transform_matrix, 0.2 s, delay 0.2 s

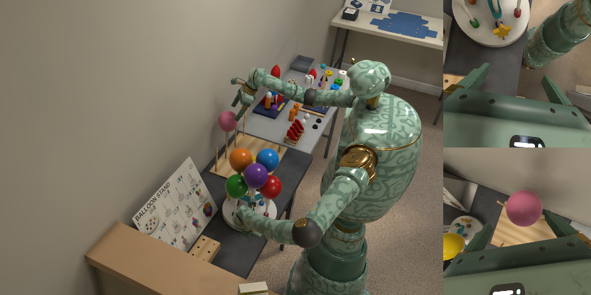R 617 -241 321, 40 18 -90, 42 -91 0, 110. L 363 305 142, -9 -48 -87, -98 18 0, 110. Base. Camera 161 1460 1497, 23 -75 -62, -95 -32 4
right matrix: 0.813 0.422 0.402 0.617 0.380 -0.907 0.184 -0.241 0.442 0.003 -0.897 0.321; gripper: 0.110
left matrix: -0.158 -0.983 -0.094 0.363 -0.856 0.184 -0.483 0.305 0.492 0.004 -0.871 0.142; gripper: 0.110
base: 0.000 0.000 0.000

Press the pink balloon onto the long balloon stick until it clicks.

right matrix: 0.829 0.364 0.426 0.627 0.326 -0.932 0.161 -0.256 0.455 0.005 -0.891 0.313
